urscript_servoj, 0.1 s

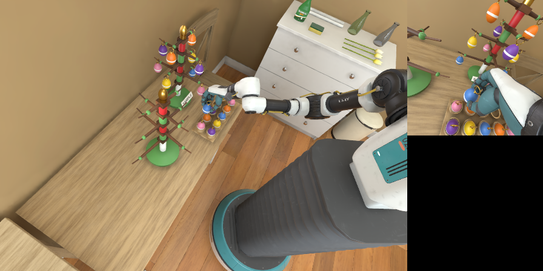R joints -7 31 109 4 -65 63, 438 -410 164, 23 14 -96, 70 -71 6, 29, tips 15 24 124, 21 69 126, 4 66 125, -12 62 122, -27 64 109. Torso joints 448. Base. Camera 587 203 904, -14 -52 -84, -99 1 16
servoj([-0.1227, 0.5343, 1.8942, 0.0651, -1.1354, 1.1064])
rq_move(178)
set_thumb([0.015, 0.024, 0.124])
set_index([0.021, 0.069, 0.126])
set_middle([0.004, 0.066, 0.125])
set_ring([-0.012, 0.062, 0.122])
set_little([-0.027, 0.064, 0.109])
set_torso([0.448])
set_base([0.000, 0.000, 0.0000])

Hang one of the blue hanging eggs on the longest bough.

servoj([-0.0027, 0.3905, 1.7974, -0.1129, -1.2343, 1.1542])
rq_move(217)
set_thumb([0.015, 0.036, 0.122])
set_index([0.021, 0.061, 0.124])
set_middle([0.005, 0.063, 0.124])
